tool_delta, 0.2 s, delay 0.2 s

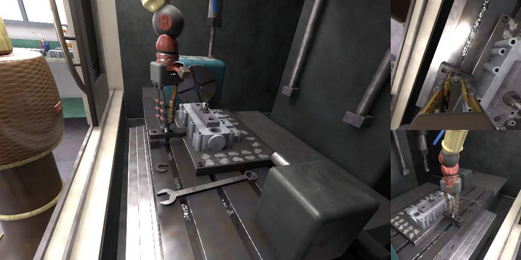R -72 263 567, 0 100 0, 74 0 67, 23. Camera 359, 4 47 88, 100 -8 0

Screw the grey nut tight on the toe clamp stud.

R500500500500500608494
